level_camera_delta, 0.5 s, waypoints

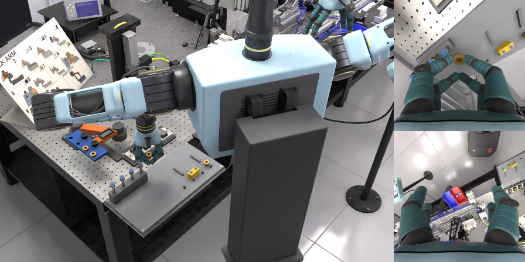R 396 684 1221, 0 100 0, -95 0 -30, 112, tips 19 -66 131, 19 66 131, -19 66 131, -19 -66 131. L -161 1054 1047, 0 100 0, 98 -1 18, 14, tips 19 14 130, 19 -16 131, -19 -6 128, -19 6 128. Base. Camera 1180, 0 67 75, 100 0 0

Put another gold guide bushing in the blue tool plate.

R500500500500500500500 L342454549501536501486t500488496i500520491m500510495r500490495 B500500500
